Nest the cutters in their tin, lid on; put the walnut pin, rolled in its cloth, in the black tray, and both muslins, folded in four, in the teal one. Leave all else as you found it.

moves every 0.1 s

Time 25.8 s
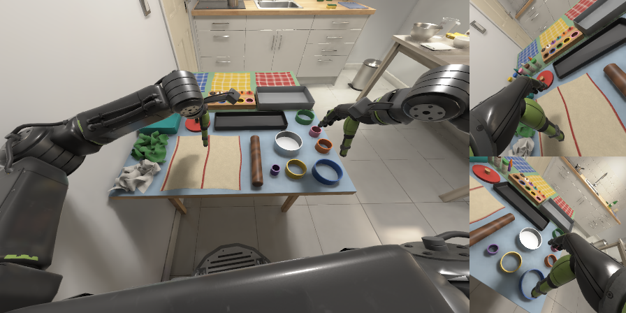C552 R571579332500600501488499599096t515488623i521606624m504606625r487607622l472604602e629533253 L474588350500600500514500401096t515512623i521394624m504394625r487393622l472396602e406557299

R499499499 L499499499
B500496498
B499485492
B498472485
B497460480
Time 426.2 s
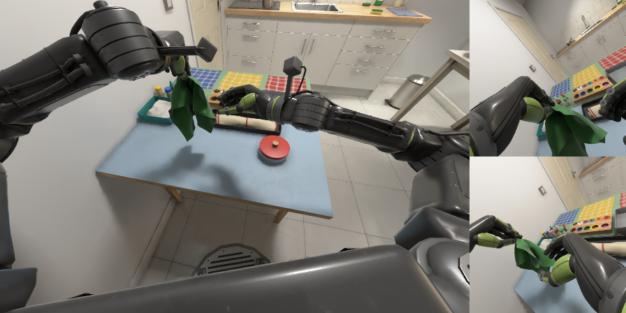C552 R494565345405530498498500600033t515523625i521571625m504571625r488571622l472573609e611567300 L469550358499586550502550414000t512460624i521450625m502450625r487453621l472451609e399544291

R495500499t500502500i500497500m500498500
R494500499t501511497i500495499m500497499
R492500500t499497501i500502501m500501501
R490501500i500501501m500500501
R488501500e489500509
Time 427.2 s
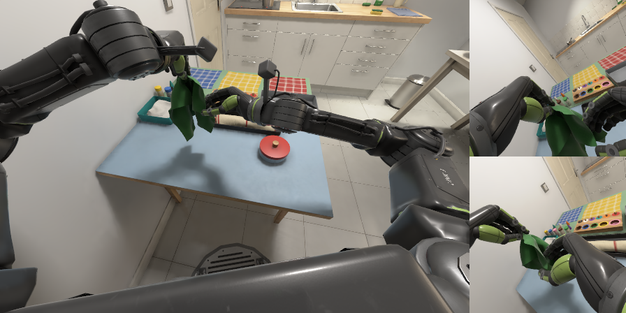C552 R482567345405530498498500600030t515524625i521570626m504569626r488570622l472572609e602570307 L469550357499587550502550414000t512460624i521450625m502450625r487453621l472451609e399544291

R492499497
R493499497
R495499498
R497500499
hold
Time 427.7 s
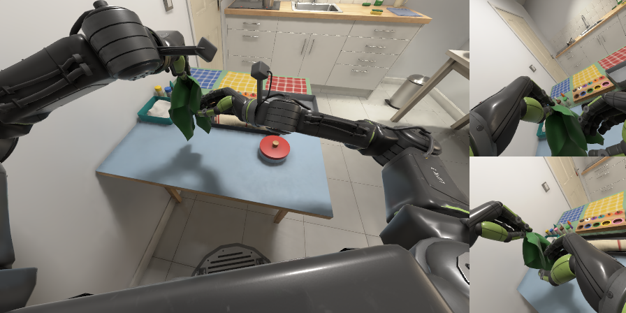C552 R480567345405530498498500600030t515524625i521570626m504569626r488570622l472572609e599571309 L469550357499587550502550414000t512460624i521450625m502450625r487453621l472451609e399544291

R499499498
hold
hold
hold
hold
hold
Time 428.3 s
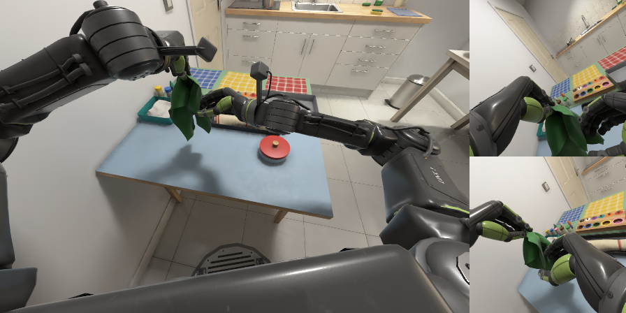C552 R479567345405530498498500600030t515524625i521570626m504569626r488570622l472572609e598571309 L469550357499587550502550414000t512460624i521450625m502450625r487453621l472451609e399544291

hold
hold
hold
hold
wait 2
R500499499500501500500
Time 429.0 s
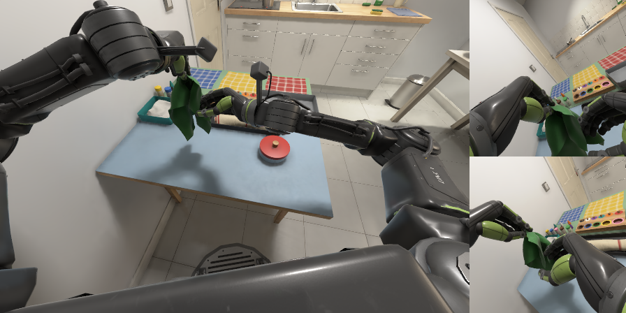C552 R479567345405530499499500600030t515524625i521570626m504569626r488570622l472572609e598571309 L469550357499587550502550414000t512460624i521450625m502450625r487453621l472451609e399544291

R500499498500501501500
R499500498500502502500
R498500498500503503500
R498500497501503503500
R498500497501503503500
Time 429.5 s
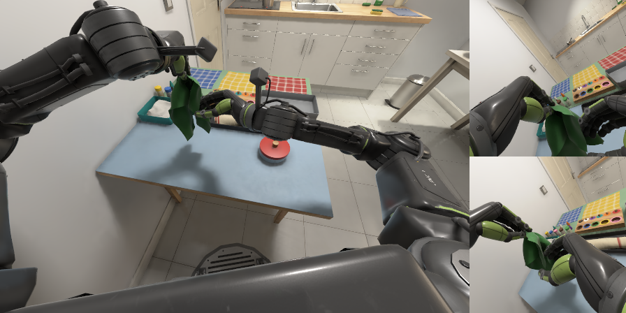C552 R479567344404526503503500600030t515524625i521570626m504569626r488570622l472572609e597575309 L469550357499587550502550414000t512460624i521450625m502450625r487453621l472451609e399544291

R498500497500504504500
R498501497500504504500
R498500497500504504500
R498500498500504504500
R497500497501504504500
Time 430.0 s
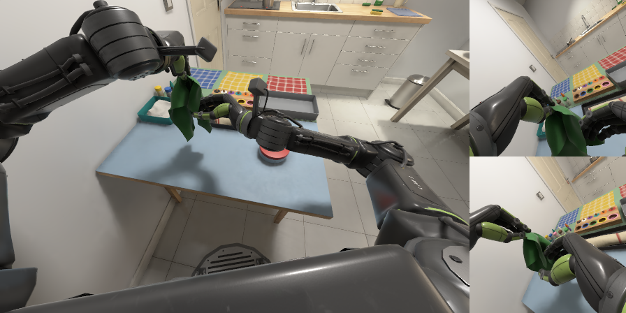C552 R478568344402519511511500599030t515524625i521570626m504569626r488570622l472572609e594582308 L469550357499587550502550414000t512460624i521450625m502450625r487453621l472451609e399544291

R497500497501505503500
R498500497501506503500e491510500
R498500498500506502500
R497500498500506502500
R497500498501505502500
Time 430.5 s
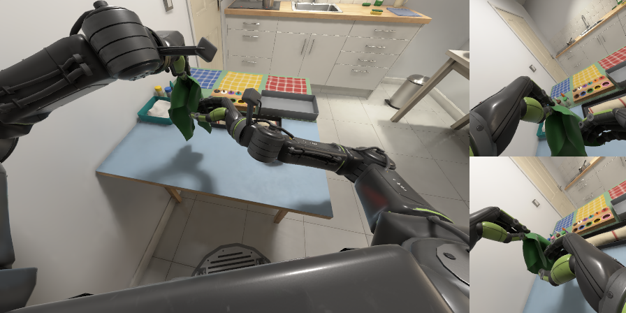C552 R476568343403514521521500598030t515524625i521569626m504569626r488570622l472572609e588588308 L469550358499586550502550414000t512460624i521450625m502450625r487453621l472451609e399544291

R498500498501505501500
R498499498500506501500
R497500497500506502500
R497500498501506502500
R498500498501505502500
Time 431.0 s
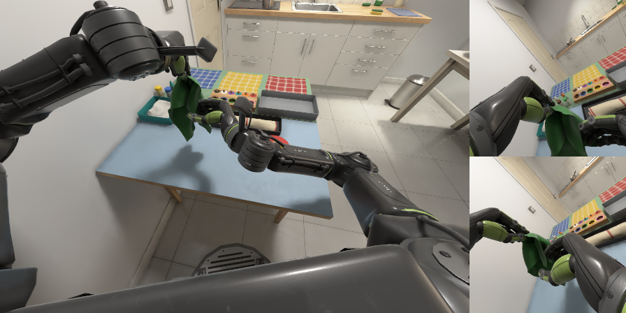C552 R475568343406511532532500595030t515524625i521570626m504569626r488570622l472572609e582593308 L469550357499587550502550414000t512460624i521450625m502450625r487453621l472451609e399544291

R498500498500505502500
R498499498500504501500
R499499499501504501500
R499500499501503501500
hold
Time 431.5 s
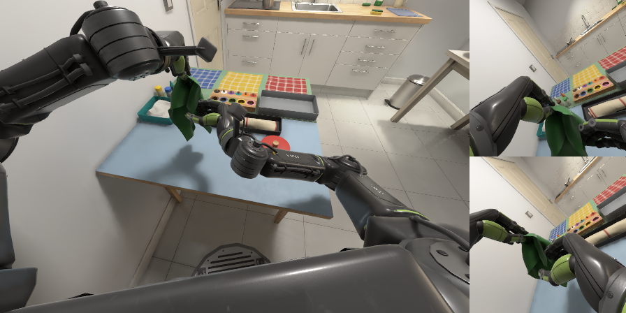C552 R475569343408509538538500592030t515524625i521569626m504569626r488570622l472572609e577597307 L469550358499587550502550414000t512460624i521450625m502450625r487453621l472451609e399544291

R500499498500501500500
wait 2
R500499499
hold
Rt500504500i500495500m500495500r500496500l500496500
R500499500t500506500i500493500m500494500r500495500l500495500
